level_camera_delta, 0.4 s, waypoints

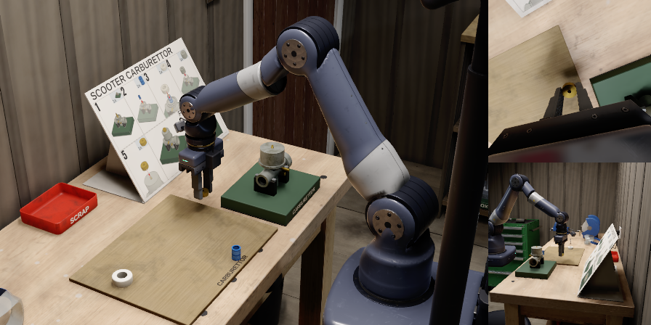R -99 951 1528, 1 100 0, 58 0 82, 27. Base. Camera 1017, 0 50 87, 100 0 0

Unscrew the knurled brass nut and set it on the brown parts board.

R484534492500500501495 B500500500
